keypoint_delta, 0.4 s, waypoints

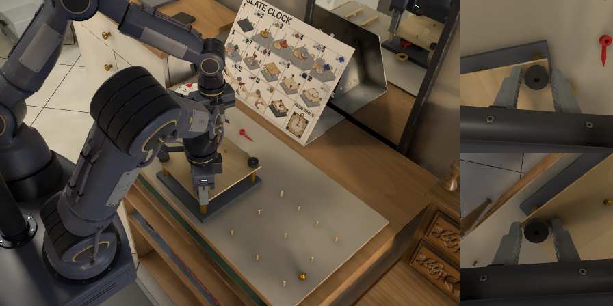R -55 818 672, 0 100 0, -12 0 99, 34. L -39 817 897, 0 100 0, 91 0 41, 34. Base. Camera 914, 1 71 70, 100 -1 0

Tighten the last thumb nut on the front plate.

R500500500507499539493499462 L501499500460501495538500505 B500500500
